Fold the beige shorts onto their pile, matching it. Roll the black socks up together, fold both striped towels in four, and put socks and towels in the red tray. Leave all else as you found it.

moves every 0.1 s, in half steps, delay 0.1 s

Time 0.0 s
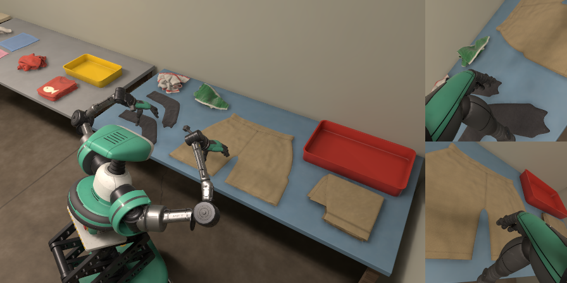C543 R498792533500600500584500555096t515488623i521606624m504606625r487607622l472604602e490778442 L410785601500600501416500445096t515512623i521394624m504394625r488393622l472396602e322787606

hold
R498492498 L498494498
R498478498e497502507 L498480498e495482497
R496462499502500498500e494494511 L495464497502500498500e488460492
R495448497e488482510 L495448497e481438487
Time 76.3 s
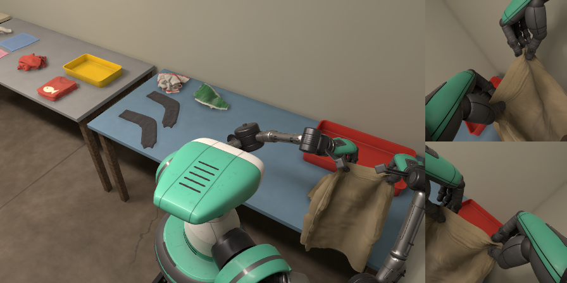C543 R633700417499596529534473590000t516537623i522553626m504551627r487546622l473549609e597724338 L606705434529596502413527458000t521457622i521441627m504453626r488453622l472451609e532714482

R492518489 L490518492t500464478e492498510
R497528494 L493526495e492506510
R497536494 L494534499
R497546496 L494544499
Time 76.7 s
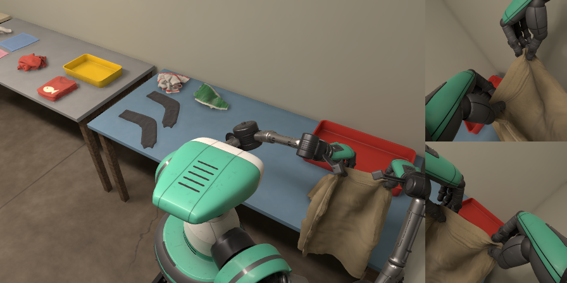C543 R631704416499596529534473590000t516537623i522553627m504551627r487546622l473549609e595727334 L605709433529596502413527458000t521457622i521441627m504453626r488453622l472451609e531714484

R499542496 L496540499
R499528496 L498526498
hold
hold
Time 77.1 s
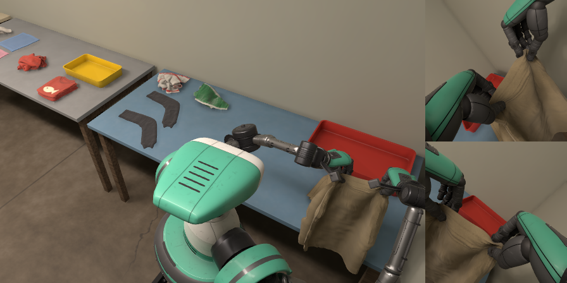C543 R631712415499596529534473590000t516537623i522553626m504551627r487546622l473549609e594733331 L605716432529596502413527458000t521457622i521441627m504453626r488453622l472451609e530718485

hold
hold
R500502500 L498502502
R502512500e502514502 L498514502e507534493
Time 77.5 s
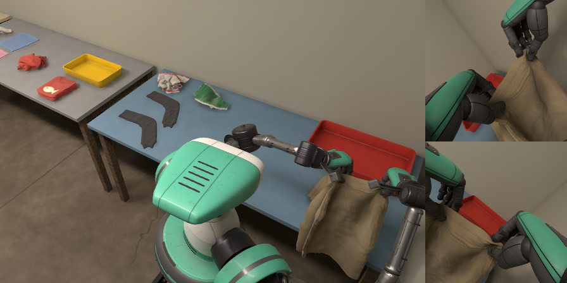C543 R631712415499596529534473590000t516537623i522553626m504551627r487546622l473549609e594733331 L605716432529596502413527458000t521457622i521441627m504453626r488453622l472451609e530718485

R502530500e505534505 L498532502e515572483
R502550502e507552505 L500550502e520596478
R504560501e506558501 L502558502e518598478
R502552500e508554500 L500550502e517586483
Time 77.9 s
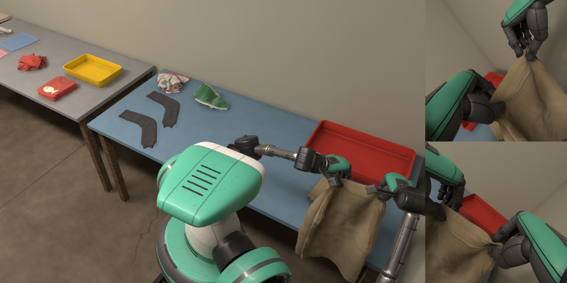C543 R631719415499596528534474590000t516537623i522553627m504551627r487546622l473549609e594739331 L605723432529596502413527458000t521457622i521441627m504453626r488453622l472451609e532729482

R498542498e511550504 L496544501e519576482
R498538498500500500500e511548506 L496538501e521574482
R498538498e511550504 L496540499e522578477
R498530498e515544505 L496530499e525566479
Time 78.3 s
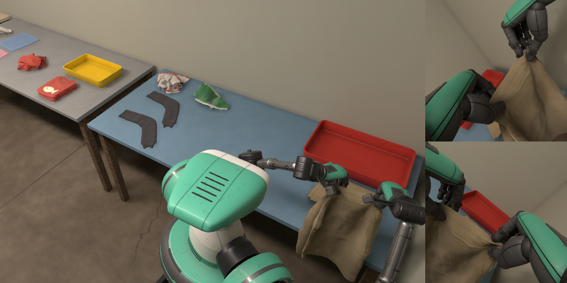C543 R632729416499596528534474590000t516537623i522553627m504551627r487546622l473549609e596750332 L605733433528596502413527458000t521457622i521441627m504453626r488453622l472451609e536746479

R495512497e514528508 L496514499e520536490
R495496497
L496492499
L494496499
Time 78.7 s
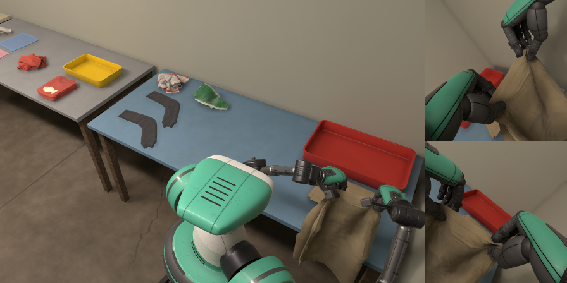C543 R631732415499596528534473590000t516537623i522553627m504551627r487546622l473549609e598757333 L605736433528596502413527458000t521457622i521441627m504453626r488453622l472451609e540755476

hold
L500502502500500500500
hold
B503502500
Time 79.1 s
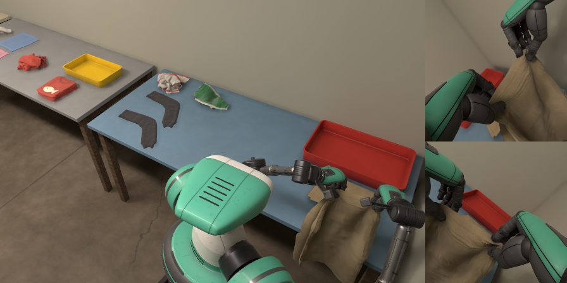C543 R631731415499596529534473590000t516537623i522553627m504551627r487546622l473549609e598756333 L605736432529596502413527458000t521457622i521441627m504453626r488453622l472451609e540755476

B509505500
R500500500 B518509500
B525513500
B531517500
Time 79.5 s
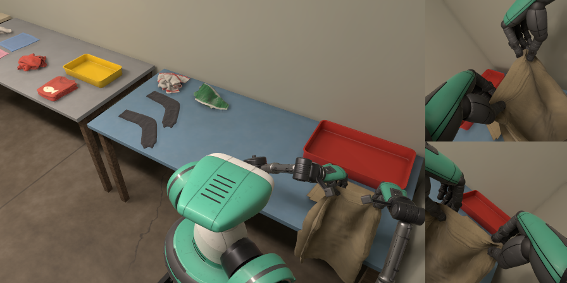C543 R633731419499596529533473590000t516537623i522553627m504551627r487546622l473549609e600756336 L607735436529596503413528458000t521457622i521441627m504453626r488453622l472451609e542755479

B535519500
B537520500
B537519501
B534518501
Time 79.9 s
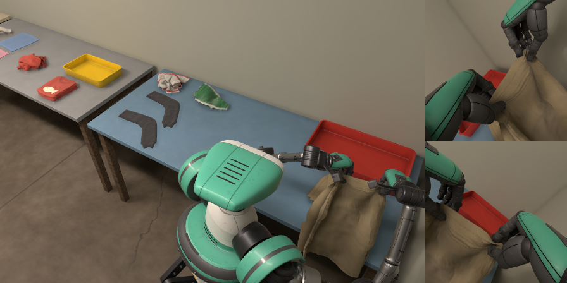C543 R643731433499596528534474590000t516537623i522553627m504551627r487546622l473549609e609756349 L616736450529596502413527458000t521457622i521441627m504453626r488453622l472451609e550755492

B530516500
B523513500
B516509500
B508504500
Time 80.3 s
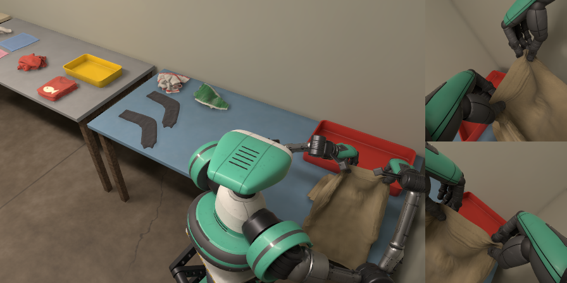C543 R650732444499596528533474591000t516537623i522553627m504551627r487546622l473549609e617756360 L624736461529596502413527458000t521457622i521441627m504453626r488453622l472451609e558755503

hold
hold
hold
hold
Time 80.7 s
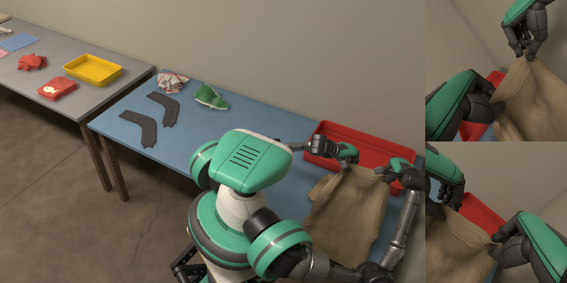C543 R651731444499596529533473590000t516537623i522553627m504551627r487546622l473549609e618756362 L624736461529596502413527458000t521457622i521441627m504453626r488453622l472451609e559755505

hold
R500498502500500500500 L500500502
hold
L498498498
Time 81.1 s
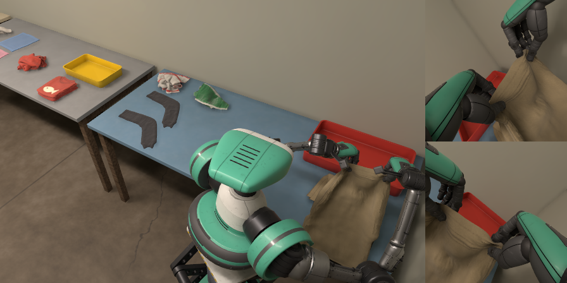C543 R651731445499596529533473590000t516537623i522553627m504551627r487546622l473549609e618756362 L624736462529596502413527458000t521457622i521441627m504453626r488453622l472451609e559755505

hold
hold
hold
hold
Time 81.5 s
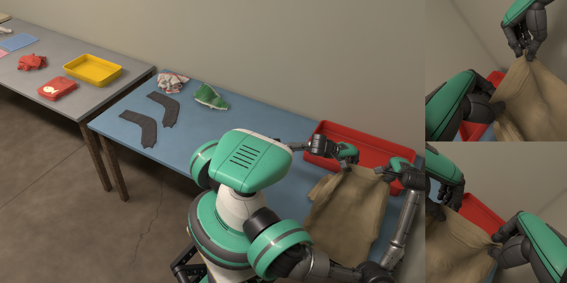C543 R651731445499596529533473590000t516537623i522553627m504551627r487546622l473549609e618756362 L624736461529596502413527458000t521457622i521441627m504453626r488453622l472451609e559754505

hold
hold
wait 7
R509504515494500503500 L509502517496500503500e493494516
R520508531491500506500 L520506533491500506500e486486531
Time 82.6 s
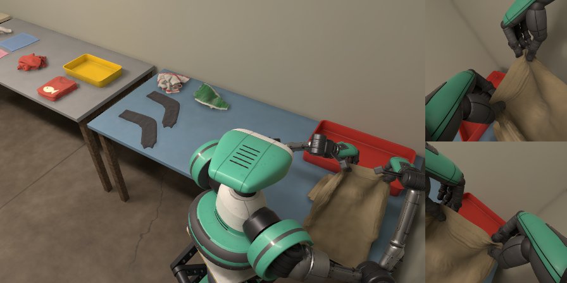C543 R651731445499596529533473590000t516537623i522553627m504551627r487546622l473549609e618756362 L624736461529596502413527458000t521457622i521441627m504453626r488453622l472451609e559754505

R526508542489502506500 L527506546489500508500e483482538
R526508542489502506500 L527508548489500508500e483480538
R526508540489502506500 L527506544489500508500e482478536
R527508538489500506500 L528506541489500508500e482478532
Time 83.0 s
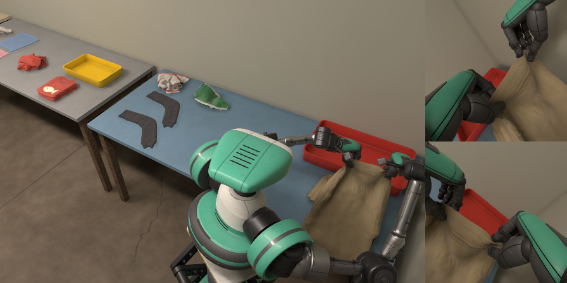C543 R655733451495597522535481592000t516537624i522553626m504551627r487546622l473549609e620752370 L629737468524597496412521457000t521457622i521441627m504453626r488453622l472451609e557752511

R528508540489500506500 L526504542489500508500e486486523
R526508540489500506500 L527506544487500507500e490494514
R526510540489502506500 L527506546487500507500
R528508540489500506500 L529506545487500509500
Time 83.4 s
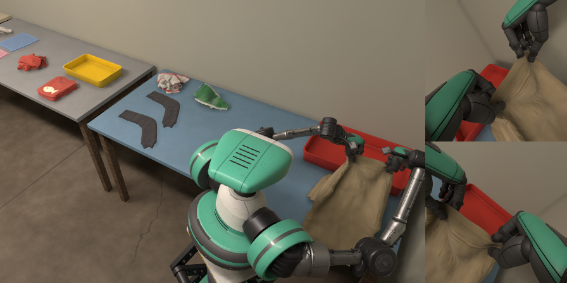C543 R660735459489598515535490593000t516537624i522553626m504551627r487546622l473549609e621746379 L634738476519598489411513456000t521457623i521441627m504453626r488453622l472451609e554749516

R528508541489500506500 L527506544489500508500
R528508540489500506500 L526506542487498509500
R528508540487502507500 L526504542487498509500
R526508538487500507500 L526504542487500509500
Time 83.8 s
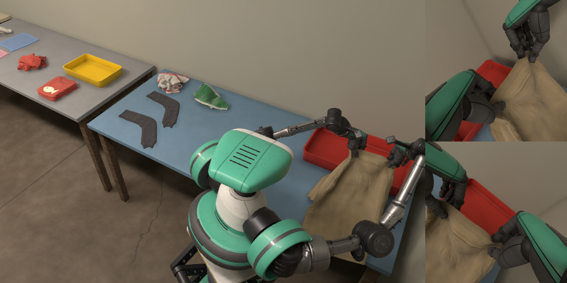C543 R666737467484599507536499593000t516537624i522553626m504551627r487546622l473549609e620738390 L639740484514597481411504455000t521457623i521441627m504453626r488453622l472451609e554748516

R522506532491500506500 L523504536491500506500
R519504527493500503500 L518504529493500503500
R519502523494502503500 L512502522493500503500
R511502516494500501500 L510500520493498503500
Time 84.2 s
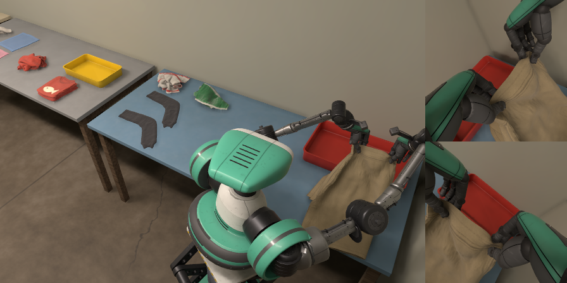C543 R670739474479598500535507593000t515537624i522553626m504551627r487546622l473549609e616725402 L644741490509596474411496455000t521457623i521441627m504453626r488453622l472451609e555747516

R503504506494500501500e465444539 L507500515
Re481474518
R502500498 L500498500
hold
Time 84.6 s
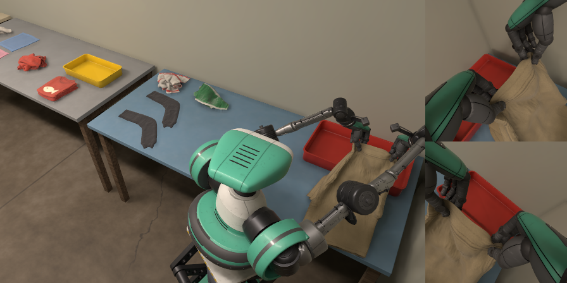C543 R672740476478598497535511593000t515537624i522553626m504551627r487546622l473549609e609714410 L645742493508595471411493455000t521457623i521441627m504453626r488453622l472451609e555746515

hold
R500498500500500500500
hold
hold
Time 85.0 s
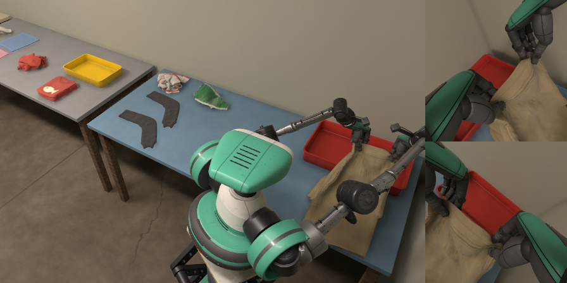C543 R672739476479598497536510593000t515537624i522553626m504551627r487546622l473549609e609714410 L646741493508595471411494455000t521457623i521441627m504453626r488453622l472451609e555746515

hold
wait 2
R502496510507500495500e526538479 L502494512507500497500
R508496521515500491500 L506490521517500491500
R511496524520500488500 L509488527520500486500
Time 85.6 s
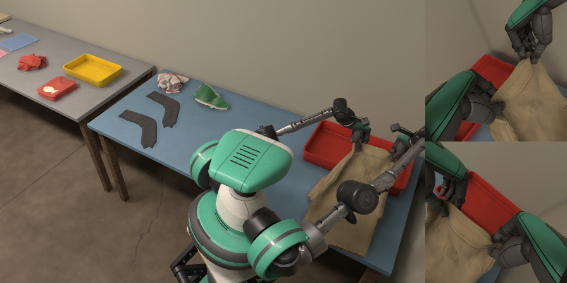C543 R672739477480598499536509593000t515537624i522553626m504551627r487546622l473549609e611716409 L646741493508596473411495455000t521457623i521441627m504453626r488453622l472451609e555746516

R511496524520500488500 L509490527520502486500
R509494525520500486500 L510490529520502486500
R511494526520500486500 L511488528520500486500
R513496526522500486500 L511490526520500486500
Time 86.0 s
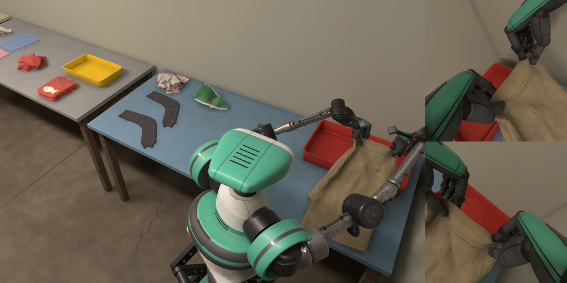C543 R675738482488599512536493593000t515537624i522553626m504551627r487546622l473549609e615726404 L648739499517597486411510456000t521457623i521441627m504453626r488453622l472451609e553746518

R513496526522500486500 L513492524520500486500
R515496524520500486500 L513492526520500488500
R515494524520500488500 L515492526520500486500
R515496524520500488500 L515492526520500486500
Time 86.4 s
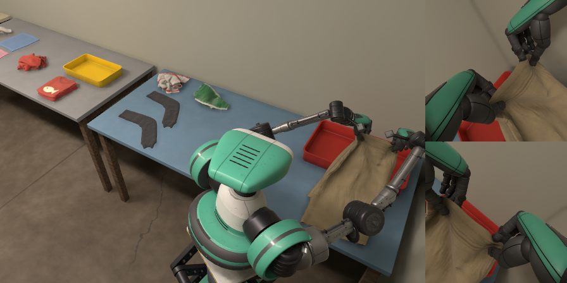C543 R678738488498597525534477591000t515537623i522553627m504551627r487546622l473549609e616732402 L651738505526596499412524458000t521457622i521441627m504453626r488453622l472451609e551746520

R515496526520500486500m502484491 L515494526520500486500
R517496525520500486500 L515494526518500486500
R517494525520500486500 L517496525518500486500i498531485
R517496525520500488500t506540477 L517496525520500486500
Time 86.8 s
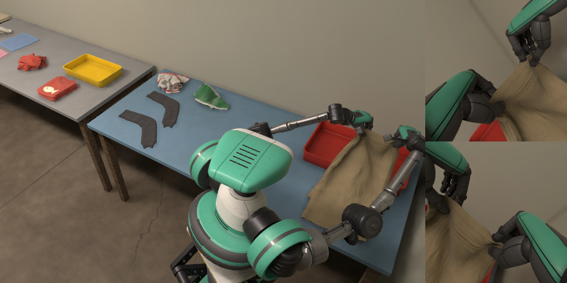C543 R682737493506592538532462587000t515538623i522553627m502550627r487546622l473549609e616736403 L655737511535593512415537462000t522457622i521441627m504453626r488453622l472451609e550747521

R517496525518500488500 L517496525520500488500
R517496525518500486500 L515496526520500488500
R515496524518500486500 L515496526518500488500
R509500515513500491500 L509498517511500492500
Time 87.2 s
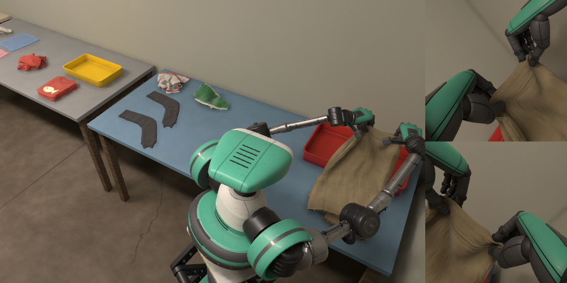C543 R685736499514586550528449581000t515538623i522554627m502550627r487546622l473549609e615738404 L659736517543587524419549468000t522456622i521441627m504453626r488453622l472451609e548748522

hold
hold
R500496498
hold
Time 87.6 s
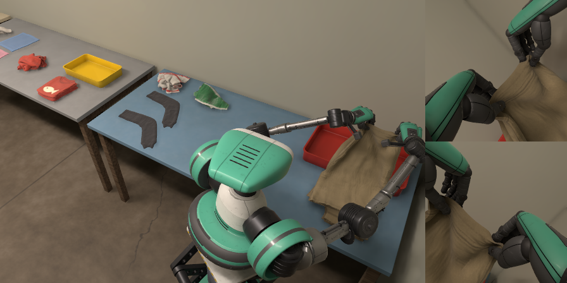C543 R687736501517582554526443578000t515538623i522554627m502551627r487546622l473549609e615739405 L661736519546584528421553470000t522456622i521441627m504453626r488453622l472451609e548748523

hold
hold
hold
hold
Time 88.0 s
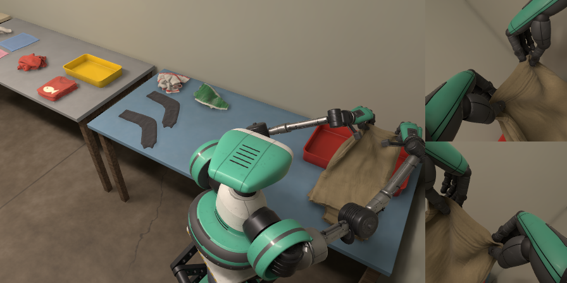C543 R687736501517582554526443578000t515538623i522554627m502551627r487546622l473549609e615739405 L661736519546584528421553470000t522456622i521441627m504453626r488453622l472451609e548748523

hold
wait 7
R500502500 L498500500
R498520500 L498518500e493508505
R498538500498500500500 L498538500e489516508
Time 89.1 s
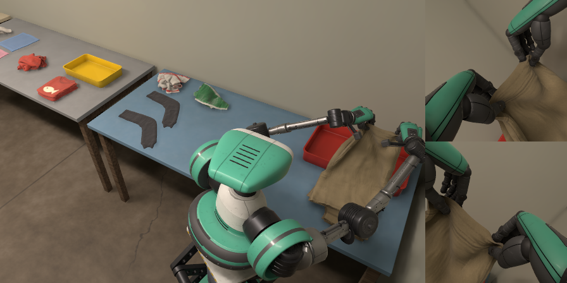C543 R687736501517582554526443578000t515538623i522554627m502551627r487546622l473549609e615739405 L661736519546584528421553470000t522456622i521441627m504453626r488453622l472451609e548748523

R500550498 L498550498498500500500e487522507
R500548498498500502500 L498548498496500501500
R497544496498500502500 L497544496
R495540497496500503500 L495542497498500502500
